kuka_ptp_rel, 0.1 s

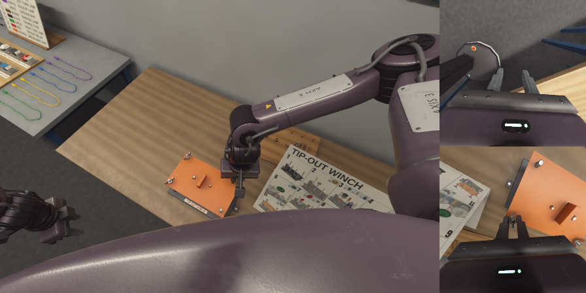R joints 86 32 -118 117 -64 -16 3, 336 -107 989, 0 0 -100, 18 98 0, 16. L joints 94 93 -131 114 -54 -15 -145, 287 418 960, 0 0 -100, 95 32 0, 41. Torso joints 920. Base. Head -10 60. Camera 121 -9 1614, 49 -9 -87, -17 -98 0

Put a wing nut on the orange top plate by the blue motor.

R: PTP_REL {A1 -0.24, A2 -0.06, A3 -0.13, A4 -0.25, A5 0.22, A6 -0.18, A7 -0.21}
R: GRIP(0.5)
